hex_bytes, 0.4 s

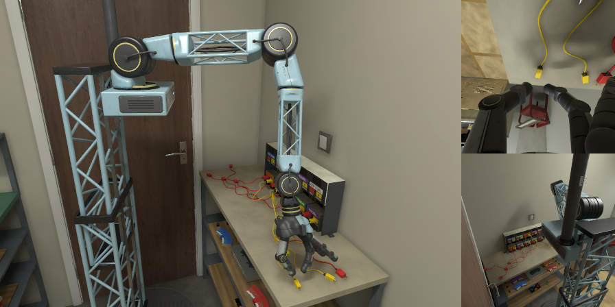R 233 666 748, 13 93 -35, 93 1 36, 21, tips 0 -23 176, 30 125 157, 0 21 178, -30 125 157. Base. Camera 737, 1 34 94, 100 -2 0

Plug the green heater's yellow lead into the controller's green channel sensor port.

81E7F88517FC81380ADD5800800800800800800800800800800800800800800800
